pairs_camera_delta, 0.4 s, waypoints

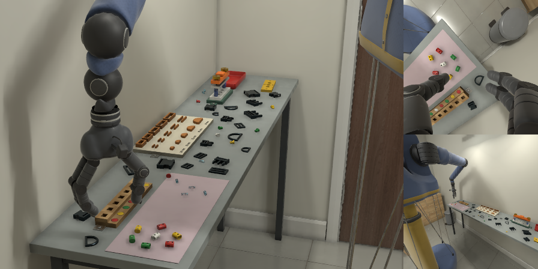R -195 143 1350, 1 94 35, -88 17 -44, 80, tips 0 -58 177, 15 44 174, -15 44 174. Base. Camera 722, 1 -94 -35

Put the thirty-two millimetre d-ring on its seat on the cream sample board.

position x=-48 y=+47 z=+46 rotation rx=-0.1 ry=+15.0 rz=+6.2 grip=-32 thumb thumb_x=+0 thumb_y=+18 thumb_z=-11 index index_x=+0 index_y=-17 index_z=-15 middle middle_x=+0 middle_y=-17 middle_z=-15 | base forward=+0 left=+0 turn_left=+0.0
